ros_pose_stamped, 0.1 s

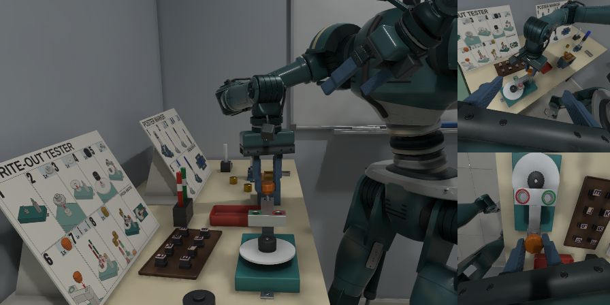R 385 -45 155, 0 0 -100, 96 -27 0, 31. L 322 133 370, 24 -76 -61, -97 -25 -6, 110. Base. Camera 804 661 402, -41 -89 -20, -90 43 -3
right_pose: {position: {x: 0.3850, y: -0.0455, z: 0.1553}, orientation: {x: -0.798, y: -0.603, z: 0.002, w: 0.001}}
right_gripper: {position: 0.0308}
left_pose: {position: {x: 0.3216, y: 0.1327, z: 0.3700}, orientation: {x: 0.701, y: -0.559, z: 0.367, w: 0.249}}
left_gripper: {position: 0.1100}
base: {forward: 0.0000, left: 0.0000, turn_left: 0.000}

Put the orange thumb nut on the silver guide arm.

right_pose: {position: {x: 0.3850, y: -0.0455, z: 0.1513}, orientation: {x: -0.798, y: -0.603, z: 0.001, w: 0.001}}
right_gripper: {position: 0.0005}
left_pose: {position: {x: 0.3215, y: 0.1327, z: 0.3700}, orientation: {x: 0.701, y: -0.559, z: 0.367, w: 0.249}}
base: {forward: 0.0001, left: -0.0001, turn_left: 0.000}
